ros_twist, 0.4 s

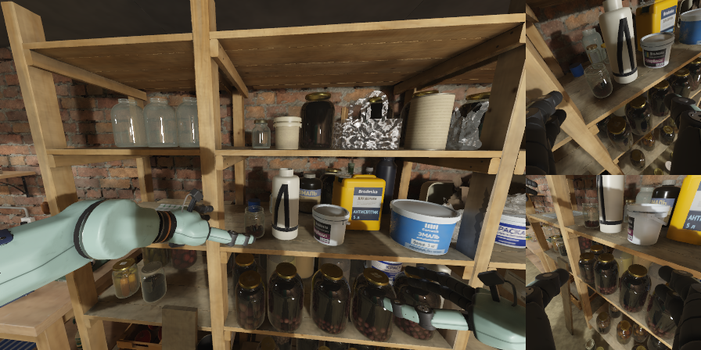R 456 -295 46, 74 61 -30, 62 -78 -5, 132, tips 0 -78 176, 15 77 178, -15 77 178. L 517 160 160, 84 -40 -38, -49 -86 -17, 150, tips 0 87 177, 15 -86 179, -15 -86 179. Camera 63 9 392, 98 9 -18, 9 -100 0

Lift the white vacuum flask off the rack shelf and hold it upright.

right_twist: {linear: {x: 0.090, y: 0.147, z: 0.005}, angular: {x: 0.01, y: -0.05, z: 0.06}}
right_gripper: {position: 0.120}
right_thumb: {thumb_x: 0.000, thumb_y: 0.016, thumb_z: 0.001}
right_index: {index_x: 0.000, index_y: -0.016, index_z: 0.001}
right_middle: {middle_x: 0.000, middle_y: -0.016, middle_z: 0.001}
left_twist: {linear: {x: 0.112, y: -0.132, z: 0.010}, angular: {x: -0.27, y: -0.04, z: 0.13}}
left_gripper: {position: 0.151}
left_thumb: {thumb_x: 0.000, thumb_y: 0.000, thumb_z: 0.000}
left_index: {index_x: 0.000, index_y: 0.000, index_z: 0.000}
left_middle: {middle_x: 0.000, middle_y: 0.000, middle_z: 0.000}
